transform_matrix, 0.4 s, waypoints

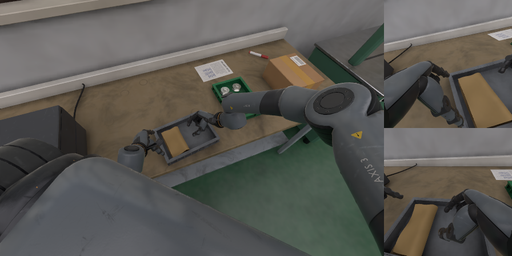R 466 182 887, -49 42 -76, 73 68 -9, 24, tips 17 18 123, 26 74 125, 6 44 75, -13 40 67. L 329 296 903, 34 -25 -91, -54 -84 3, 67, tips 16 11 122, 28 -101 125, 6 -44 75, -13 -41 66. Camera 112 28 1543, 47 21 -86, 41 -91 0
right matrix: -0.483 0.727 -0.489 0.466 0.600 0.681 0.420 0.182 0.638 -0.091 -0.765 0.887; gripper: 0.024; thumb: 0.017 0.018 0.123; index: 0.026 0.074 0.125; middle: 0.006 0.044 0.075; ring: -0.013 0.040 0.067
left matrix: 0.769 -0.540 0.342 0.329 -0.480 -0.841 -0.248 0.296 0.422 0.026 -0.906 0.903; gripper: 0.067; thumb: 0.016 0.011 0.122; index: 0.028 -0.101 0.125; middle: 0.006 -0.044 0.075; ring: -0.013 -0.041 0.066

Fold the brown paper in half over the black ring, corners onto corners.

right matrix: -0.492 0.728 -0.477 0.478 0.608 0.680 0.410 0.174 0.623 -0.088 -0.777 0.893; ring: -0.013 0.040 0.068
left matrix: 0.769 -0.540 0.342 0.328 -0.480 -0.841 -0.248 0.296 0.422 0.027 -0.906 0.903; thumb: 0.017 0.010 0.122; index: 0.029 -0.102 0.125; ring: -0.014 -0.040 0.066
